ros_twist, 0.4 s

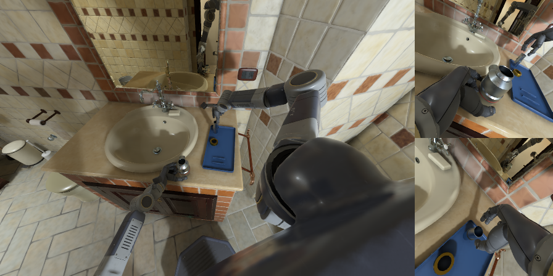R 601 -459 117, 0 0 -100, 90 -43 0, 48, tips 15 15 124, 24 78 126, 6 79 125, -10 40 66, -21 40 59. L 459 -136 28, -11 -86 -50, -99 13 0, 48, tips 15 -3 124, 15 -90 126, 7 -43 74, -10 -40 66, -21 -39 59. Base. Head -35 48. Camera 99 -47 671, 55 -38 -75, -57 -82 0

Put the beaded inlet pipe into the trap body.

right_twist: {linear: {x: 0.003, y: 0.002, z: -0.061}, angular: {x: 0.00, y: 0.00, z: 0.00}}
right_gripper: {position: 0.042}
right_thumb: {thumb_x: 0.000, thumb_y: 0.006, thumb_z: 0.000}
right_index: {index_x: 0.000, index_y: -0.008, index_z: 0.000}
right_middle: {middle_x: -0.001, middle_y: -0.006, middle_z: 0.000}
right_ring: {ring_x: 0.000, ring_y: 0.000, ring_z: 0.000}
right_little: {little_x: 0.000, little_y: 0.000, little_z: 0.000}
left_twist: {linear: {x: 0.000, y: 0.000, z: 0.000}, angular: {x: 0.00, y: 0.00, z: 0.00}}
left_gripper: {position: 0.048}
left_thumb: {thumb_x: 0.000, thumb_y: 0.000, thumb_z: 0.000}
left_index: {index_x: 0.000, index_y: 0.000, index_z: 0.000}
left_middle: {middle_x: 0.000, middle_y: 0.000, middle_z: 0.000}
left_ring: {ring_x: 0.000, ring_y: 0.000, ring_z: 0.000}
left_little: {little_x: 0.000, little_y: 0.000, little_z: 0.000}
cmd_vel: {linear: {x: 0.000, y: 0.000}, angular: {z: 0.000}}
head: {pan: 0.00, tilt: 0.00}
